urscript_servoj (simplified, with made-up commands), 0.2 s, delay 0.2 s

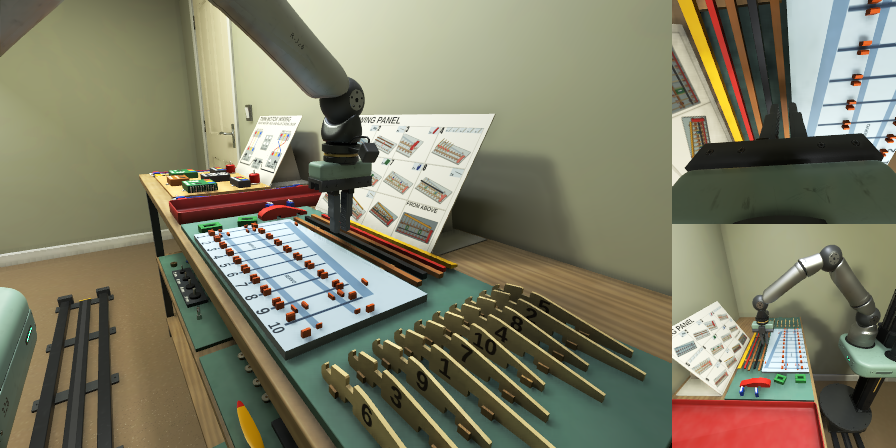R joints -7 37 0 88 0 55 97, 612 69 59, 0 0 -100, -100 0 0, 13. Torso joints 488. Camera 265 -420 250, 54 78 -30, 82 -57 1
servoj([-0.1177, 0.6490, 0.0017, 1.5357, 0.0025, 0.9540, 1.6901])
rq_move(225)
set_torso([0.488])

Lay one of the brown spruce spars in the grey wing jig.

servoj([-0.1169, 0.6568, 0.0016, 1.5423, 0.0034, 0.9380, 1.6871])
